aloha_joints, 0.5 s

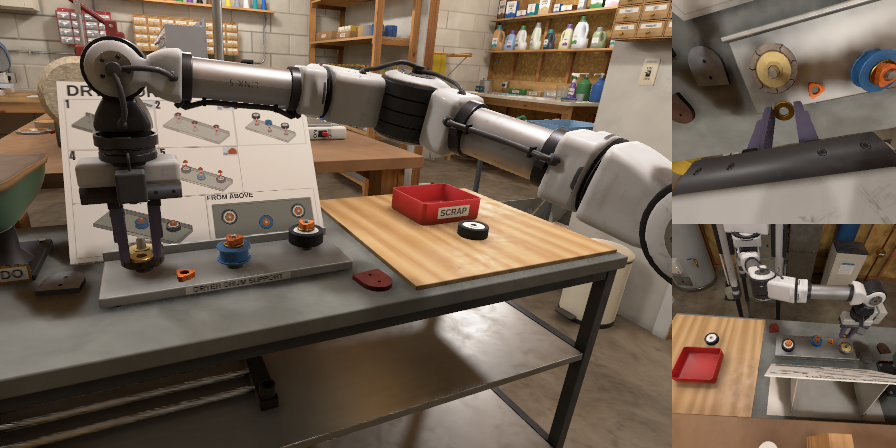R joints -12 101 -89 73 -80 95 -94, 647 459 870, 0 0 -100, -2 -100 0, 28. Torso joints 511. Base. Camera 82 455 1105, 84 -42 -35, -43 -90 4
[-0.203, 1.758, -1.546, 1.267, -1.401, 1.652, -1.641, 0.25, 0.511, 0.000, 0.000, 0.000]

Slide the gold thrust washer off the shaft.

[-0.197, 1.721, -1.572, 1.287, -1.427, 1.614, -1.633, 0.00, 0.511, 0.000, 0.000, 0.000]
